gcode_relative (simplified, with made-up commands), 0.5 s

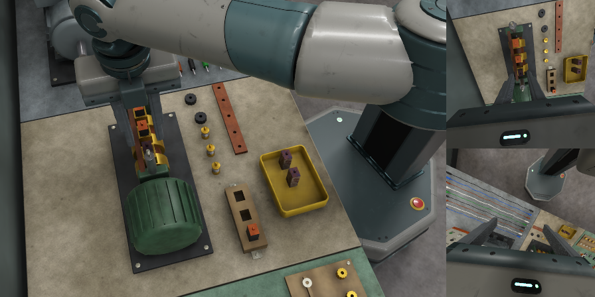R 323 -301 399, 0 0 -100, 0 100 0, 128. L 704 -16 181, 0 1 -100, -96 28 0, 35. Camera 809 380 763, -29 -45 -85, -85 52 2

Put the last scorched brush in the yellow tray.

T2 G91 G1 X-0.2 Y-0.5 Z-14.1 A0.0 B0.0 C0.0 S31.8
